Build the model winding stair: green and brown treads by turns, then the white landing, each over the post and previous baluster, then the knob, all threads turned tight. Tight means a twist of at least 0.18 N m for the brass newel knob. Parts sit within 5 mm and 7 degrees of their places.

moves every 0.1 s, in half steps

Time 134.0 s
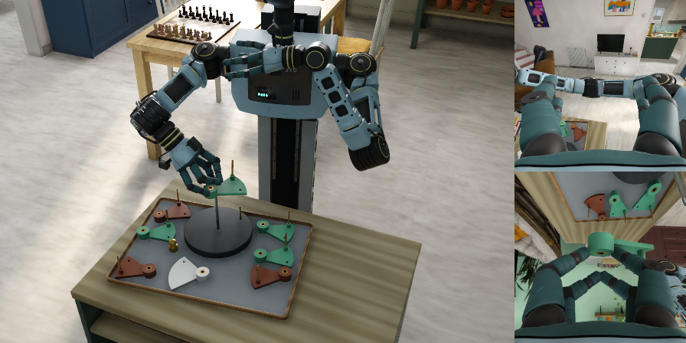C536 R470702516566571476533501594026t520480629i519522631m481505625r481495625e418699596 L482654591403513522522502597112t519566631i519434631m481434631r481566631e574711565

R503496630502450499500
R503508614502456500500
R503516591502464500500
R502520560502476500500
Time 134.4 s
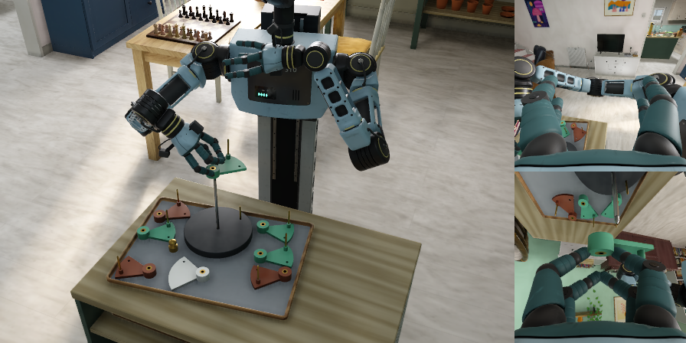C536 R471701538570571495506501600026t520480629i519522631m481505625r481495625e413704602 L482654591403513522522502597112t519566631i519434631m481434631r481566631e574711565

R502518535
R502512517
hold
hold
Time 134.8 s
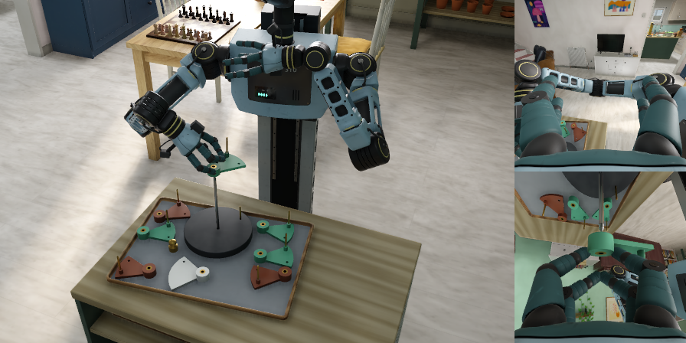C536 R471704542570571499501500600026t520480629i519522631m481505625r481495625e412706604 L482654591403513522522502597112t519566631i519434631m481434631r481566631e574711565

R501500502500498500500
hold
hold
R503498503
R503498503500498498500
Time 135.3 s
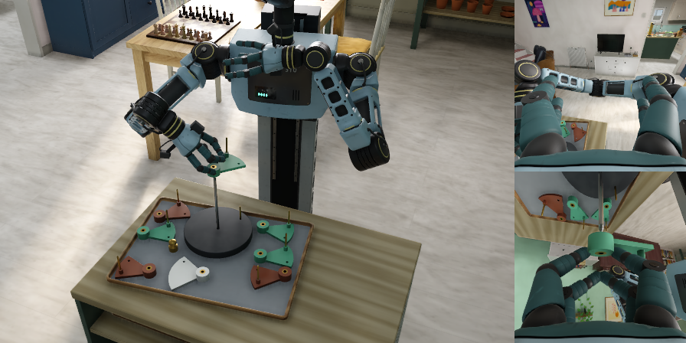C536 R471704542570571500500500600026t520480629i519522631m481505625r481495625e412706604 L482654591403513522522502597112t519566631i519434631m481434631r481566631e574711565

R503498503501496496500
R501502502499492494500t499530485i501452466
R501508502499492494500
R499514504499492494500
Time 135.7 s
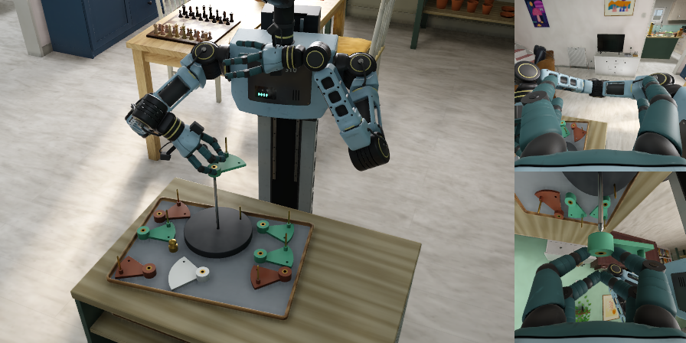C536 R471704543572569503496500600026t519480629i519522631m481505625r481495625e413707603 L482654591403513522522502598112t519566631i519434631m481434631r481566631e574711565

R501518504
R501520502
R501522502
R501530502
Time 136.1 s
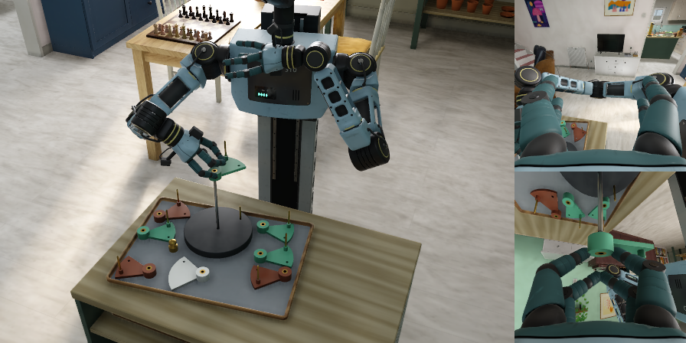C536 R471708543573568504494500600026t519480629i519522631m481505625r481495625e413709604 L482654591403513522522502597112t519566631i519434631m481434631r481566631e574711565

R501540502t500526489i501457474m500478485r500522485
R501556502t500520493i501464481m500485491r500515491e494518517
R501570502t500514497i501472488m500493497r500507497
R501580502t500513497i502473489m500494497r500506497
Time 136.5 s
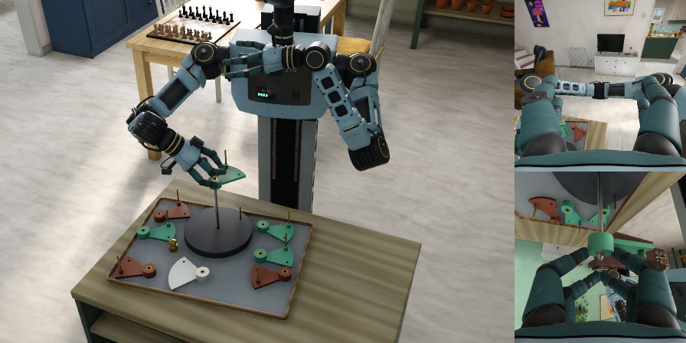C536 R471716543573568504494500600027t519479630i519522631m481505626r481495626e412712607 L482654591403513522522502597112t519566631i519434631m481434631r481566631e574711565

R501584502t499516495i502471487m500491495r500509495
R503586503i502472488m500492496r500508496
R503586503t500515495i502474489m500493496r500507496
R503576503t500518493i502469485m500488493r500512493
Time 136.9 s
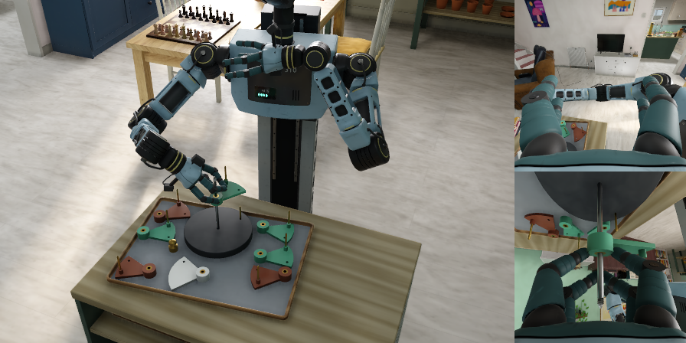C536 R471728543573568504494500600027t518478631i519522631m481506626r481494626e412717611 L482654591403513522522502597112t519566631i519434631m481434631r481566631e574711565

R504562501t500522491i501465481m500484490r500516490
R502546500t500525489i501461477m500480487r500520487
R501534502t500527488i501457474m500477484r500523484
R501526502t500530485i501454468m500474480r500526480
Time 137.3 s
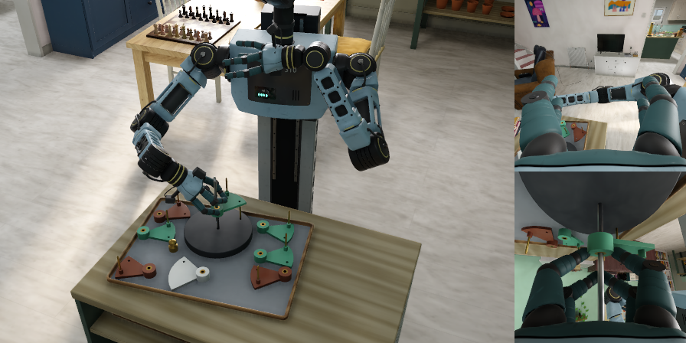C536 R471739543573568504494500600027t519479630i519522631m481505626r481495626e413720613 L482654591403513522522502597112t519566631i519434631m481434631r481566631e574711565

R501524502t500525489i501459476m500480486r500520486
R501530502t500519493i501467483m500487492r500513492
R501538502t500514496i502474489m500494497r500506497
R503546503i502474489
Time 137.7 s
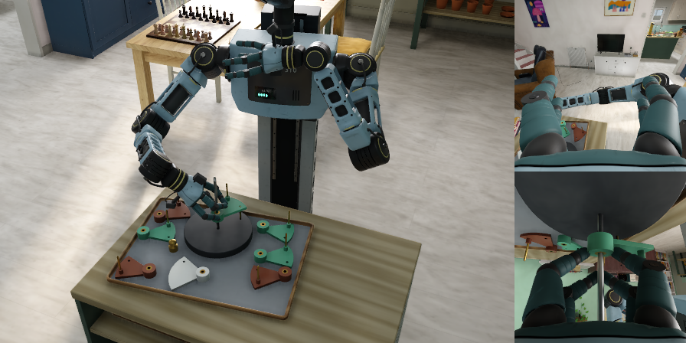C536 R471744543573568504494500600027t519479630i519522631m481506626r481495626e413721614 L482654591403513522522502598112t519566631i519434631m481434631r481566631e574711565

R503548503i502474489
R501542502i502474489
R501532502t500518494i502469486m500488494r500512494
R501522502t500521492i501465482m500484491r500516491
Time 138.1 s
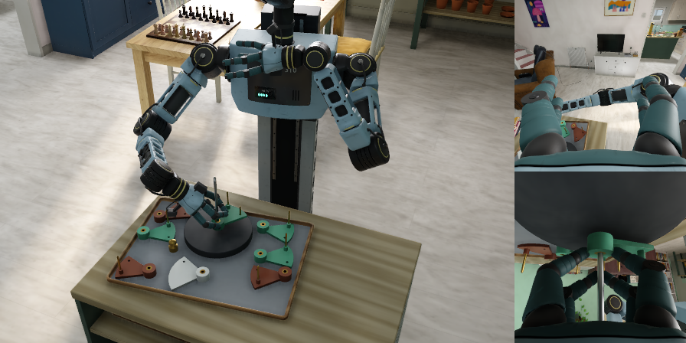C536 R471752543573568504495500600027t519479630i519522631m481506626r481494626e414723615 L482654591403513522522502598112t519566631i519434631m481434631r481566631e574711565

Rt500516495i502472488m500491496r500509496
Rt500515496i502474489m500493497r500507497
Ri502474489
Ri502474489r500507496
Rt499515495i502474489
Rt500513496i501478491
Rt500504499i500492498m500498499r500502499
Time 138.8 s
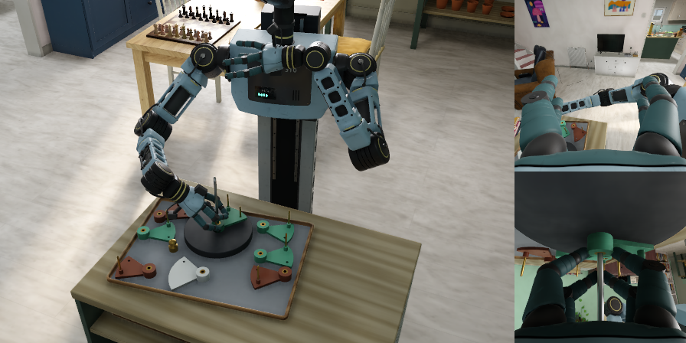C536 R471753543573568504495500600028t519478631i519522631m481506626r481494626e414724615 L482654591403513522522502598112t519566631i519434631m481434631r481566631e574711565

Rt500499500i500501500m500501500r500499500
Rt500497500i500503500m500503500r500497500
Rt500495500i500505500m500505501r500495501
Rt500488500i500512500m500519503r500481503
Rt500490500i500509500m500520504r500480504
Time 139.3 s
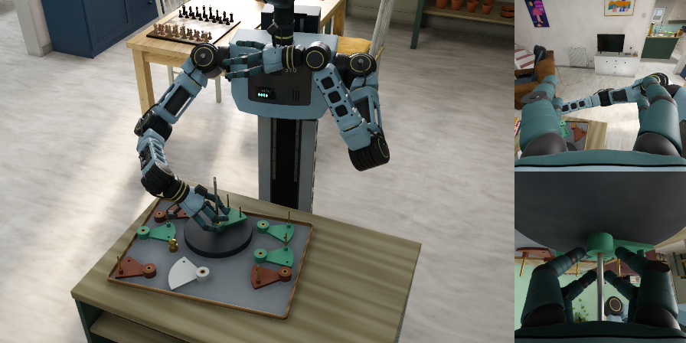C536 R471753543573568504494500600045t519469631i519530631m481516628r481484628e415724615 L482654591403513522522502598112t519566631i519434631m481434631r481566631e574711565

Rt500496500i500504500m500518503r500482503
Rm500511502r500489502
Rr500494501
hold
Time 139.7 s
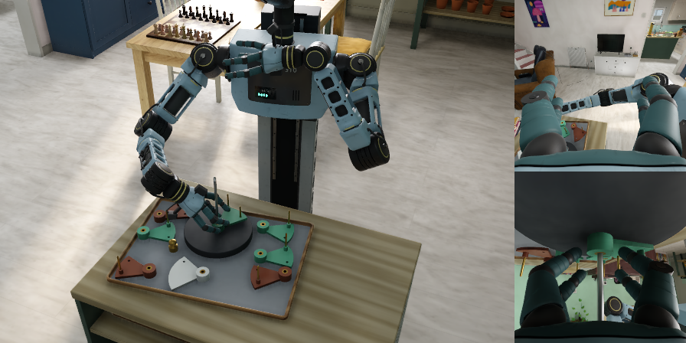C536 R471753543573568504494500600048t519468631i519532631m481530631r481470631e415724615 L482654591403513522522502597112t519566631i519434631m481434631r481566631e574711565

R501488502m500502500r500498500
R501474502
R499450504500502502500
R492434506500506502500
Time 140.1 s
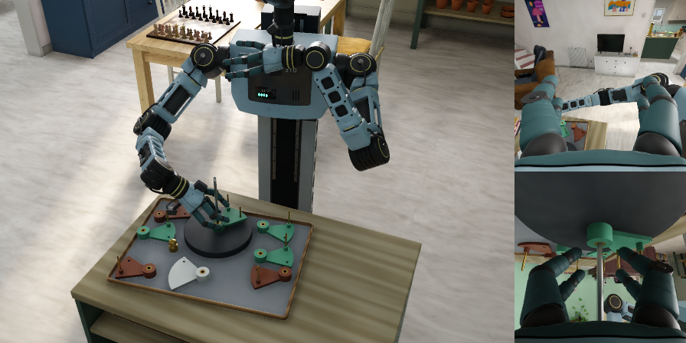C536 R471750543573568504495500600048t519468631i519532631m481532631r481468631e414723615 L482654591403513522522502597112t519566631i519434631m481434631r481566631e574711565

R480438514500514500500
R466452521500522500500
R449472531500532500500e451486564
R435486538500542500500
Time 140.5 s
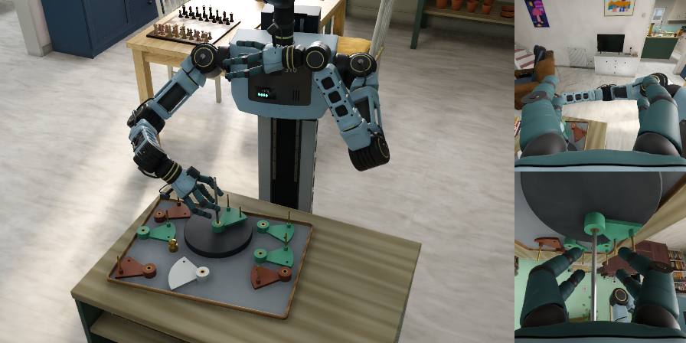C536 R464741546572569493509500600048t519468631i519532631m481532631r481468631e408721621 L482654591403513522522502597112t519566631i519434631m481434631r481566631e574711565

R426494542502548500500
R424498543501550502500
R424498543501550502500
R424498543501550502500
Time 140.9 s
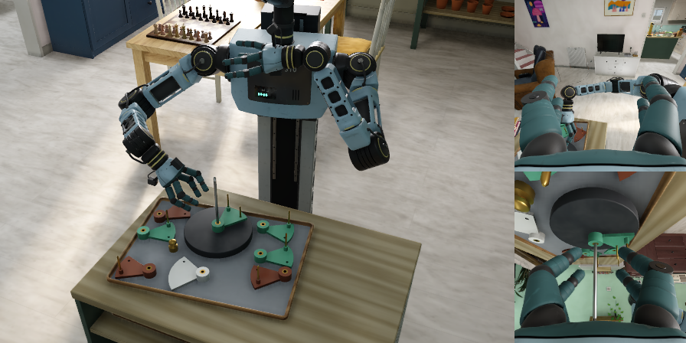C536 R451741552567569473537500593048t519468631i519532631m481532631r481468631e399716638 L482654591403513522522502597112t519566631i519434631m481434631r481566631e574711565

R423498545502550500500
R423498545502550500500
R426498544500548502500e478426598
R430498543500546502500e502472593
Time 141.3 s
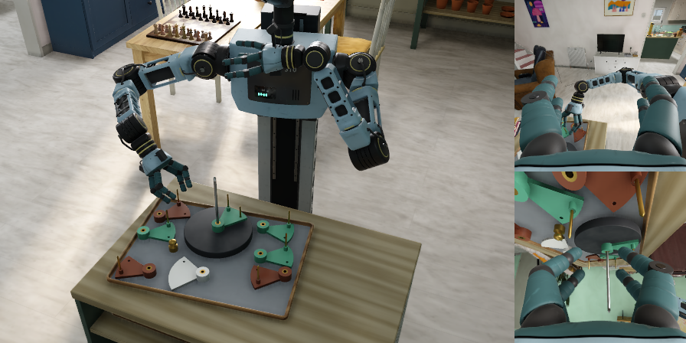C536 R438740559556570456562500578048t519468631i519532631m481532631r481468631e392703656 L482654591403513522522502597112t519566631i519434631m481434631r481566631e574711565

R428500542501548502500
R424500543502550500500
R424502543503548503500
R431502539501542502500
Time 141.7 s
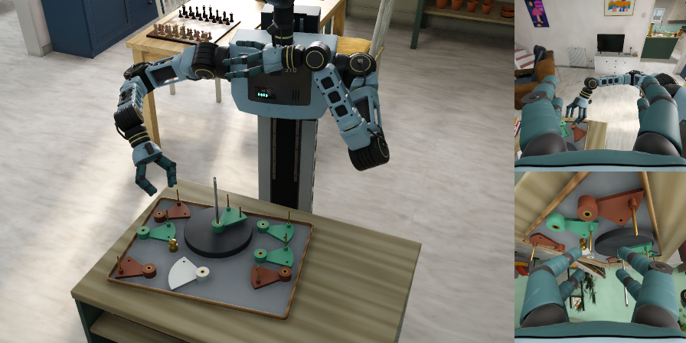C536 R425740565542570443580500559048t519468631i519532631m481532631r481468631e397708671 L482654591403513522522502597112t519566631i519434631m481434631r481566631e574711565

R447506530501534502500
R464510522502524500500
hold
hold
